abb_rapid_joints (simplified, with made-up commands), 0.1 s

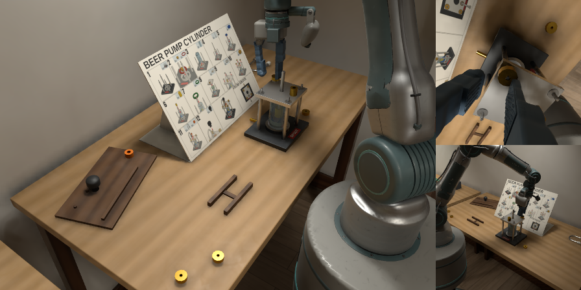R joints 29 24 98 1 69 -138, 464 -236 173, -17 11 -98, -93 -33 12, 31. Torso joints 125. Base. Camera -66 611 695, 52 -58 -62, -75 -66 0
MoveAbsJ [28.9,24.3,98.1,0.9,68.9,-138.3], v10, fine, tool0;
g_MoveTo 31.5;
Set_torso [125.5];
Set_base [0.0,0.0,0.0];

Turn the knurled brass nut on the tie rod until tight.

MoveAbsJ [28.5,24.6,98.8,1.2,68.7,-138.1], v60, fine, tool0;
Set_base [-0.1,0.1,0.0];
